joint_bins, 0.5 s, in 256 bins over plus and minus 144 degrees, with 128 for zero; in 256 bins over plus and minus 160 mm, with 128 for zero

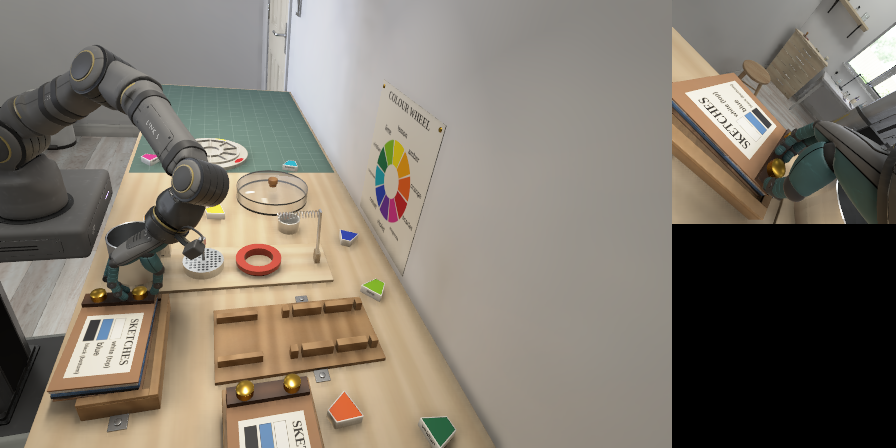R joints 15 51 -48 73 6 91 124, 316 -351 875, 1 -1 -100, -100 3 -1, 31, tips 12 18 104, 20 61 105, 5 61 105. Torso joints 468. Base. Camera 437 -879 1350, 29 79 -54, 95 -27 13

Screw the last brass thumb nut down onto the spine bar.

123 122 127 138 121 116 119 58 129 133 128 128 121 128 128 123 128 128 128 128 128
